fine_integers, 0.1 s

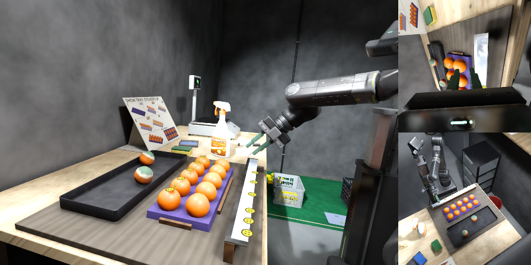R -144 -410 122, 6 -69 -72, -7 72 -69, 23. Base. Camera 628 -317 319, -91 -36 -19, -37 93 5
-14389,-40987,12210,-1266,28871,-11605,2334,0,0,0

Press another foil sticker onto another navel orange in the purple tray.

-12900,-45396,12757,-1257,29427,-10083,1635,-14,-7,1
